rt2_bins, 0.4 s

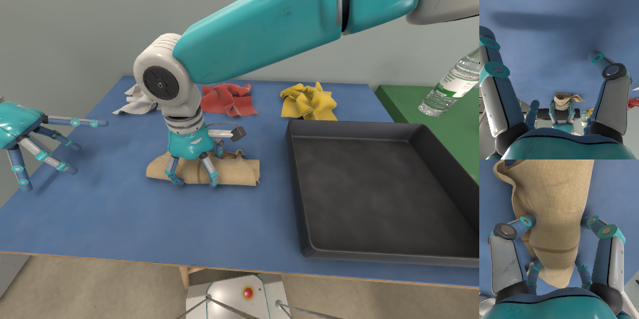R 395 42 16, -2 0 -100, -55 84 1, 85, tips 0 -52 123, 49 0 123, 0 47 123, -46 0 123. L 442 299 46, -10 -45 -89, 83 45 -33, 109, tips 0 62 123, 96 0 108, 0 -61 123, -94 0 111. Base. Head -9 52. Camera 151 -11 343, 61 -9 -79, -15 -99 0

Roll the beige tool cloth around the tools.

0 128 128 128 128 128 128 119 128 130 128 126 128 127 128 126 127 130 128 127 128 128 128 128 128 128 33 128 128 128 128 128 128 128 128 128 128 128 128 128 128 128 128 128
